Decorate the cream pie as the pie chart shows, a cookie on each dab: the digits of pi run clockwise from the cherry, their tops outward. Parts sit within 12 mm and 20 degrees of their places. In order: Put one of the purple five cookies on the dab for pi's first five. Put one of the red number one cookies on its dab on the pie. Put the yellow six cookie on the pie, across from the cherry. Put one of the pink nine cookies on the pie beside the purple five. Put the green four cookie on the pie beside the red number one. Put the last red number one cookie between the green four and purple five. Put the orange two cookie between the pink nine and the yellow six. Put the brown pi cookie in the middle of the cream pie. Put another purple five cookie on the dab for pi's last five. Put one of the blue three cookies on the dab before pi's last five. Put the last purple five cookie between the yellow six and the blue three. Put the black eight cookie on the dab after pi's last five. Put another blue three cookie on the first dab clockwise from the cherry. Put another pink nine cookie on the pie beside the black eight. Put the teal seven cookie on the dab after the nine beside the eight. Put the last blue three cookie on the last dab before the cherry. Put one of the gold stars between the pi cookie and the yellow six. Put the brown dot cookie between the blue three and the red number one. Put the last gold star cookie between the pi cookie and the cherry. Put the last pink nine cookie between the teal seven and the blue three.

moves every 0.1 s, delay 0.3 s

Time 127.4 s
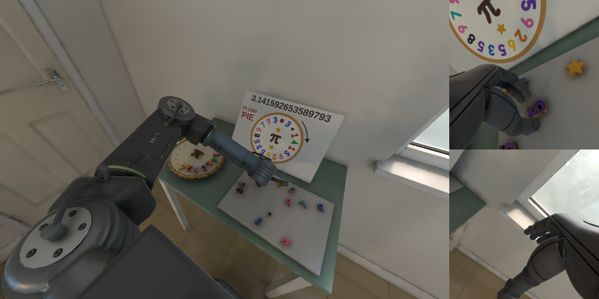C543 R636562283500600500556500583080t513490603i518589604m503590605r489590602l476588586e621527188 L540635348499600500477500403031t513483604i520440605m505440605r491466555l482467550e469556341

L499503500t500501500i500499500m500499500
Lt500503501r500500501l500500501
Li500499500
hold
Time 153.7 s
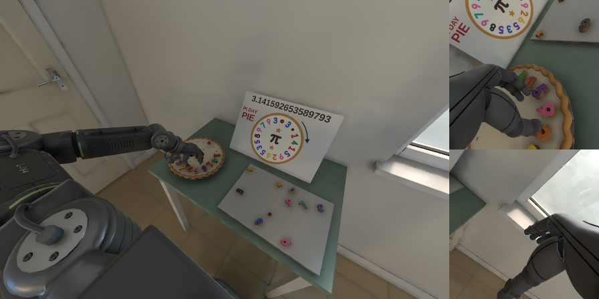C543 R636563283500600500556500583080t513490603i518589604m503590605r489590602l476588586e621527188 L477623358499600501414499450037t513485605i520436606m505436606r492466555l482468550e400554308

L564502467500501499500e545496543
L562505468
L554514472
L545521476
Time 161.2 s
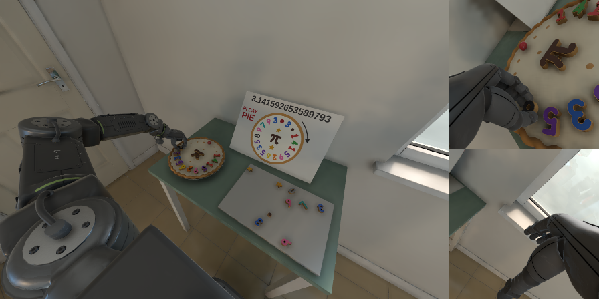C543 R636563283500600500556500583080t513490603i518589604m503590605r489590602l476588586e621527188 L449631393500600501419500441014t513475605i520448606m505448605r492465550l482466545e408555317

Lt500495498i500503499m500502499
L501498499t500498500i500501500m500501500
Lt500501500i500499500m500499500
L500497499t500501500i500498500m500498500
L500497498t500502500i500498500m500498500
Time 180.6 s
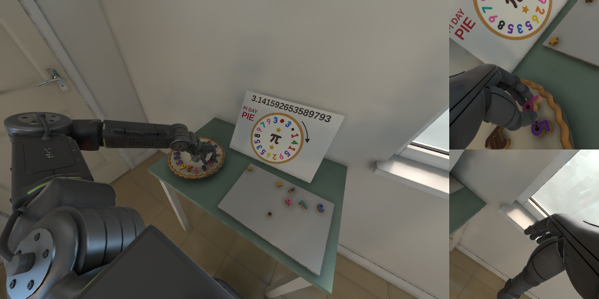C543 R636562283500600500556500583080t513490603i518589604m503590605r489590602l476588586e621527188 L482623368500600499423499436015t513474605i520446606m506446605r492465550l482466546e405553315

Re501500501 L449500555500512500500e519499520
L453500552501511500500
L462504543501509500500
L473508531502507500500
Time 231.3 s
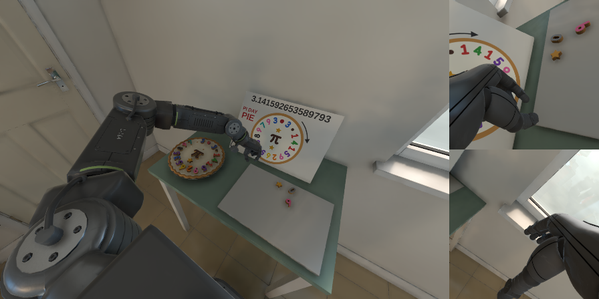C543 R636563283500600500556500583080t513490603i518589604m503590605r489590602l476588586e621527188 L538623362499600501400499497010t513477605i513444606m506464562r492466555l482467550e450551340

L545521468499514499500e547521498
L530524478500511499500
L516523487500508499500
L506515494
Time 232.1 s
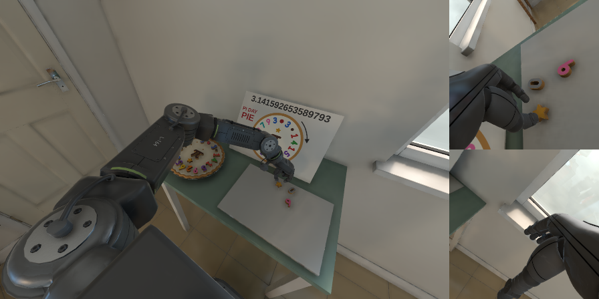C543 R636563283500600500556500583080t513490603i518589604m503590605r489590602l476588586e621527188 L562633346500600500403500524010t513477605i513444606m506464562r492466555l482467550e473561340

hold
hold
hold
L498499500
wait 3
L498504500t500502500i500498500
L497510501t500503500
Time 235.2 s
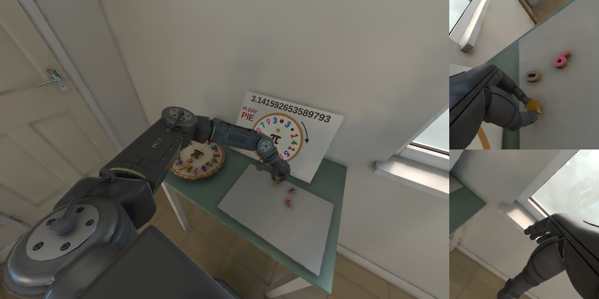C543 R636563283500600500556500583080t513490603i518589604m503590605r489590602l476588586e621527188 L558633349500600500403500523004t512474604i513450606m506463558r492466552l482467547e469561340

L437485535500495500500
L437485535500495501500
L437486534500494501500
L436490534500494501500
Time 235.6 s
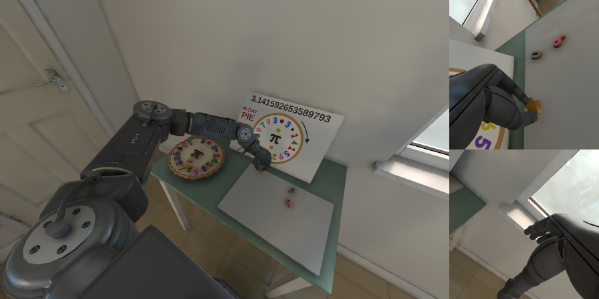C543 R636563283500600500556500583080t513490603i518589604m503590605r489590602l476588586e621527188 L537627361501600500401501515004t513474605i513450605m506463557r492466550l482466545e448557339

L436493535500494500500e468499488
L436497536500494500500e474499489
L436499535500495500500e480500491
L436500535500495500500
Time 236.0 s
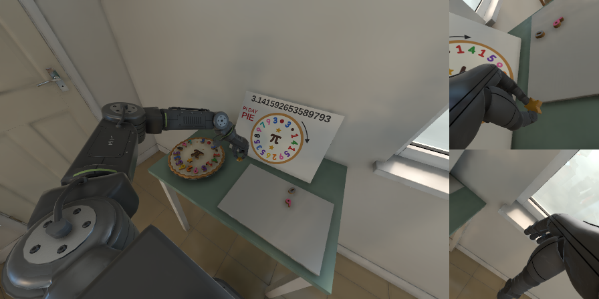C543 R636563283500600500556500583080t513490603i518589604m503590605r489590602l476588586e621527188 L515623373500600500400500509004t513474605i513450605m506463557r492466550l482466545e433557335

L439500533500495501500
L444501531500494501500
L454504524
L467508517500497500500
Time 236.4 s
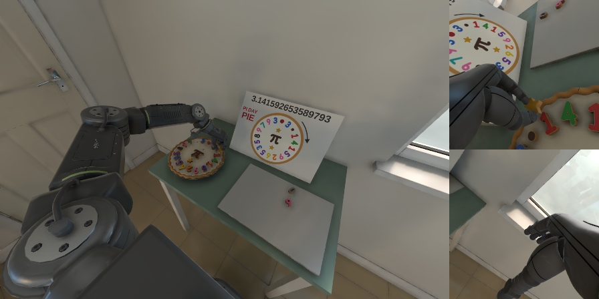C543 R636563283500600500556500583080t513490603i518589604m503590605r489590602l476588586e621527188 L493623386501600500400501502004t513474605i513450605m506463557r492466550l482466545e427558332

L480508510501498500500
hold
hold
L499500499
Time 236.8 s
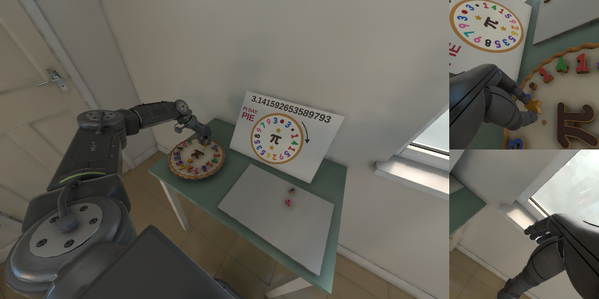C543 R636563283500600500556500583080t513490603i518589604m503590605r489590602l476588586e621527188 L478625394501600500400501497004t513474605i513450605m506463557r492466550l482466545e427560331

hold
hold
hold
hold
L501499499
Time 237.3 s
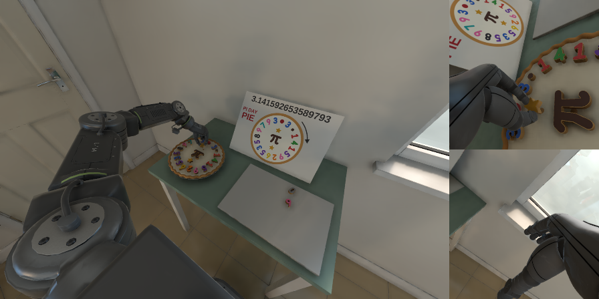C543 R636563283500600500556500583080t513490603i518589604m503590605r489590602l476588586e621527188 L476626395501600501400501497004t513474605i513450605m506463557r492466550l482466545e426560331

L501499498
hold
hold
L500499499
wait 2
L501504500499501501500
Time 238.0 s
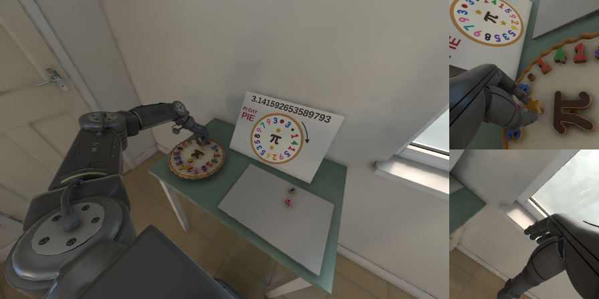C543 R636563283500600500556500583080t513490603i518589604m503590605r489590602l476588586e621527188 L477626395501600501400501497004t513474605i513450605m506463557r492466550l482466545e426560331

L502509501499502501500
L502512501
L502511500500502500500
L500509499
L500506499
hold
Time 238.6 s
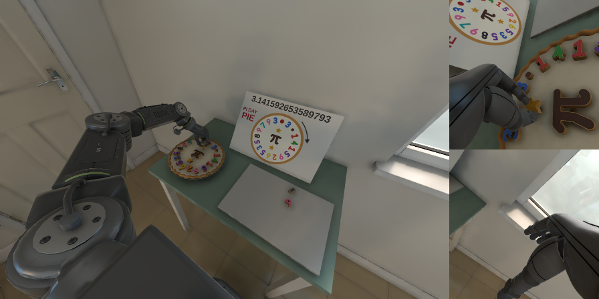C543 R636563283500600500556500583080t513490603i518589604m503590605r489590602l476588586e621527188 L477629395500600499400500498004t513474605i513450605m506463557r492466550l482466545e429562332

Lt502493498m500500499
hold
hold
Lt500497499i500503499
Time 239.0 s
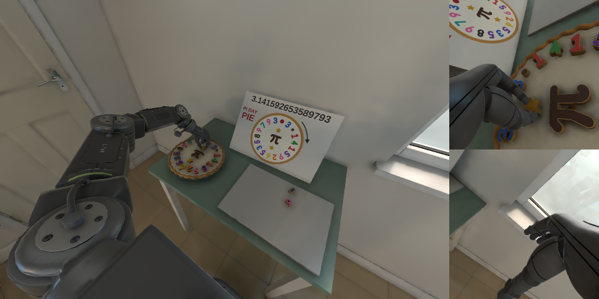C543 R636563283500600500556500583080t513490603i518589604m503590605r489590602l476588586e621527188 L477631395500600500400500499004t513474605i513450605m506463557r492466550l482466545e430563333

Lt499500500i500501500m500500501
L499498499t499501500i500499500
L500497499t500502500i500499500
L500497499t500503500i500498500
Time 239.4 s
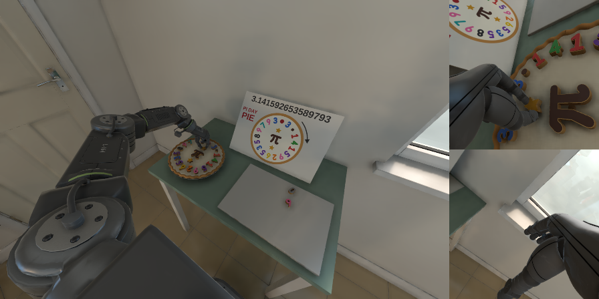C543 R636563283500600500556500583080t513490603i518589604m503590605r489590602l476588586e621527188 L477631395500600500400500499004t514473605i513449606m506463556r492466550l482466545e430563333

L500496499t500503500i500497500
L500494499t500507500i500492500m500500502r500500502l500500501
L500490499t500505500m500501503r500501503
L500486499r500501504e499491501
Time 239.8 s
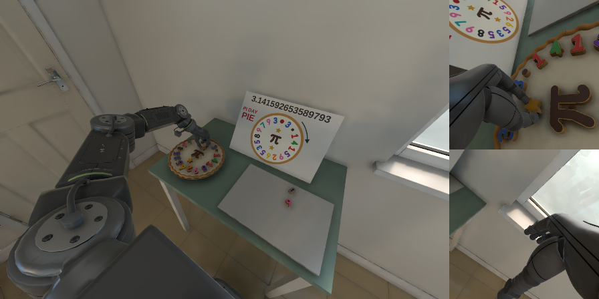C543 R636563283500600500556500583080t513490603i518589604m503590605r489590602l476588586e621527188 L477631395500600500400500499007t513476605i513448606m506463557r492466550l482466545e430563333

L502482497m499500503l500500501
L511483489500497500500l500500501
L523486480500494500500m500499502r500500501l500500501
L538491469500491500500l500500501
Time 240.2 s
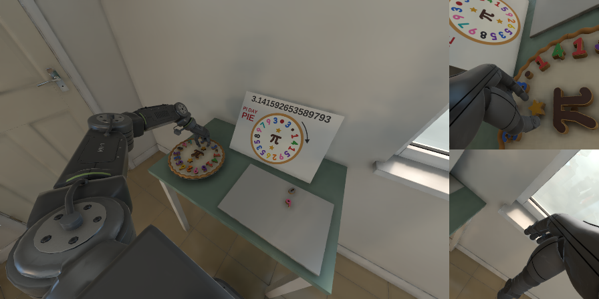C543 R636563283500600500556500583080t513490603i518589604m503590605r489590602l476588586e621527188 L477628396500600500400500499016t513481605i513441606m506464560r492466553l482466546e429561332

L550494460500488500500m500500501l500500501
L558497454500486500500l501501503
L560498451500485499500e503489503
L561499451500485499500l500500501
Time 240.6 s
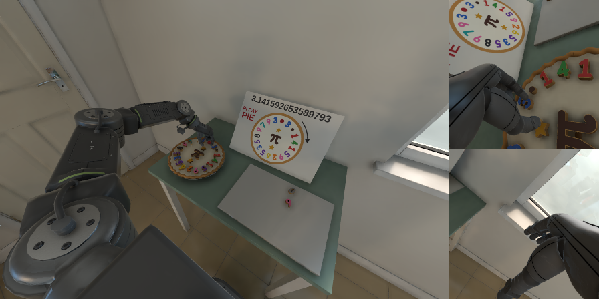C543 R636563283500600500556500583080t513490603i518589604m503590605r489590602l476588586e621527188 L484623390499600500400499493018t513482605i513440606m506463562r492467555l482466547e425557331

L562498450500486498500l500500501
L562498450500485499500
L561499450500485499500
L561499451500485499500
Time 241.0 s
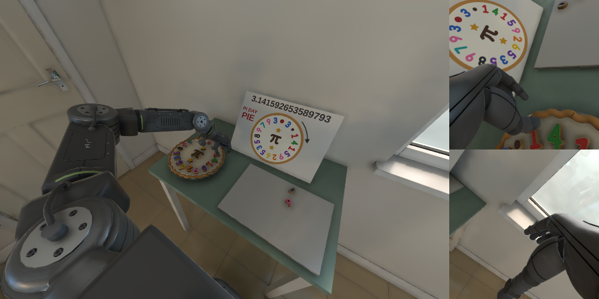C543 R636563283500600500556500583080t513490603i518589604m503590605r489590602l476588586e621527188 L507623373498600500403499474017t513482605i513440606m505464562r492467555l482467550e427553332

L561499452500485498500
L562499452500484498500e556511515
L561499452500484499500e565512512
L561500452500484499500e570512508
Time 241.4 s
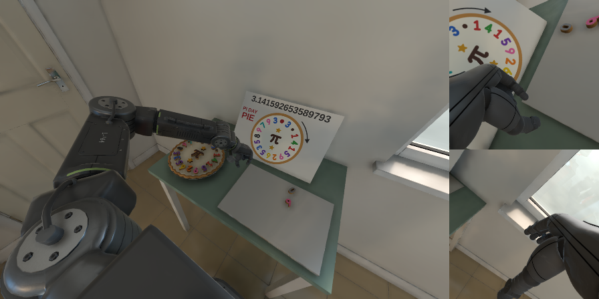C543 R636563283500600500556500583080t513490603i518589604m503590605r489590602l476588586e621527188 L526623358498600500408498460017t513482605i513440606m505464562r492467555l482467550e436553336

L560503452500485499500e573516502
L554511456500486499500e570519496
L546520462500487499500e562522491
L531525474500490499500
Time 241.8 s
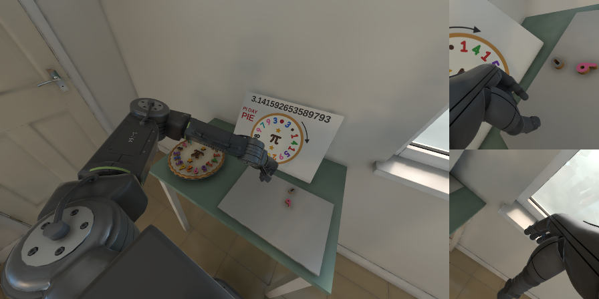C543 R636563283500600500556500583080t513490603i518589604m503590605r489590602l476588586e621527188 L547623341499600500417499444017t513482605i513440606m505464562r492467555l482467551e456557341

L517524485500493499500
L506516494500496499500
L501508498
hold
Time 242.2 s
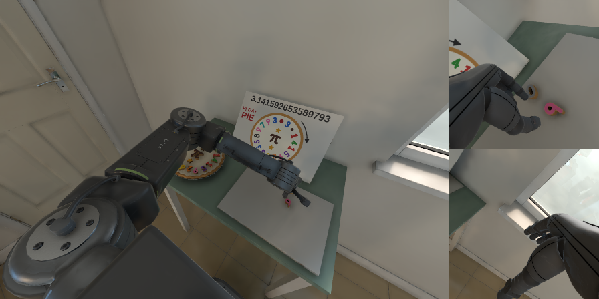C543 R636563283500600500556500583080t513490603i518589604m503590605r489590602l476588586e620527188 L564629328499600499427499432017t513482605i513440606m505464562r492467555l482467551e478564339

hold
hold
hold
hold
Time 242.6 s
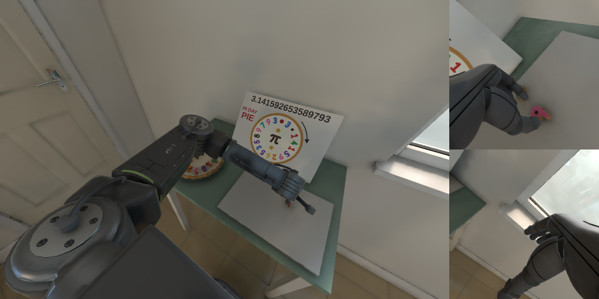C543 R636563283500600500556500583080t513490603i518589604m503590605r489590602l476588586e621527188 L566633327500600499429500429017t513482605i513440606m505464562r492467555l482467551e481567337

L497499501
hold
hold
hold
hold
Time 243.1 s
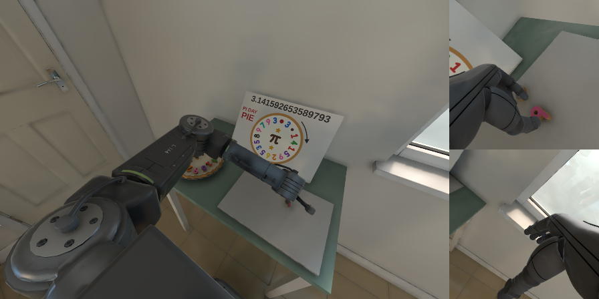C543 R636563283500600500556500583080t513490603i518589604m503590605r489590602l476588586e621527188 L566633327500600499429500429017t513482605i513440606m505464562r492467555l482467551e481567337

L498505500501500500500
L498511500
L498514500
L498512500
L498509500
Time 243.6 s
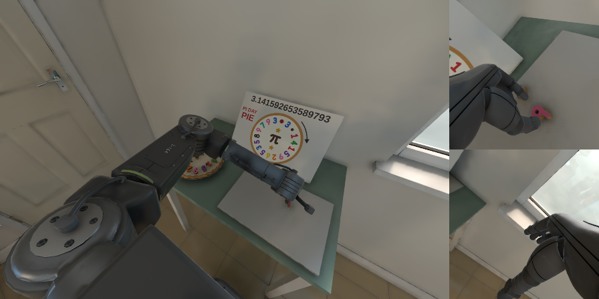C543 R636563283500600500556500583080t513490603i518589604m503590605r489590602l476588586e621527188 L566634327500600500429500429017t513482605i513440606m505464562r492467555l482467551e481567337

L498506499
L499503500
hold
L499500500
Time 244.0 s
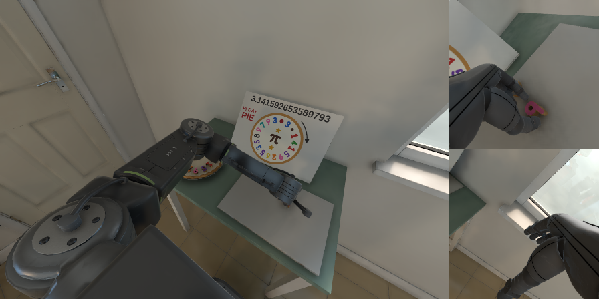C543 R636563283500600500556500583080t513490603i518589604m503590605r489590602l476588586e621527188 L565638327500600500429500429017t513482605i513440606m505464562r492467555l482467551e481570337

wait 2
Lt500494500i500506500
hold
Li500506500
Lt500495500i500504500
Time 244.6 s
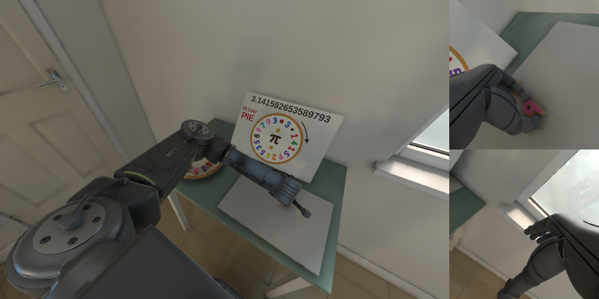C543 R636563283500600500556500583080t513490603i518589604m503590605r489590602l476588586e621527188 L565639327500600500429500429017t513482605i513440606m505464562r492467555l482467551e481571336

Lt500496499i500506499m500500499l500500499
Lt500495498i500506498m500500498r500500498l500500498
L498495500t500494498i501508498m500500497
L496487502r500500498l500500498
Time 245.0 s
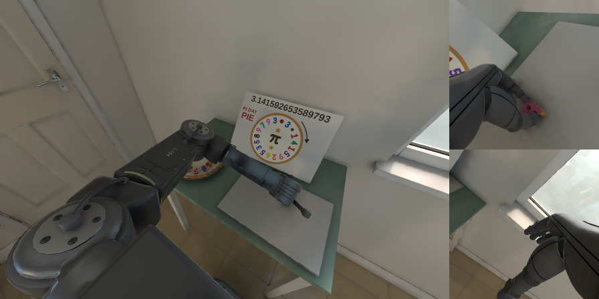C543 R636563283500600500556500583080t513490603i518589604m503590605r489590602l476588586e621527188 L565639327500600500429500429009t513476605i513446606m505464562r492467555l482467551e481571336

L488479509i501506499m500500497r500499498l500500498e489485506
L477475518e474478510
L463479530
L452487539
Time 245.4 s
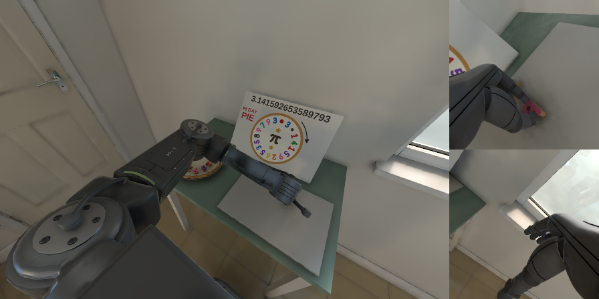C543 R636563283500600500556500583080t513490603i518589604m503590605r489590602l476588586e621527188 L565638327500600500429500429008t513476604i513448606m505463560r492467553l482467549e480570337

L444493545t501493499i501506498m500500499r500499499l501499499
L441495548t501492499i501507498e439486500
L441491548m500500499r500500498l500499499
L442487548500499501500t501493498l500500499
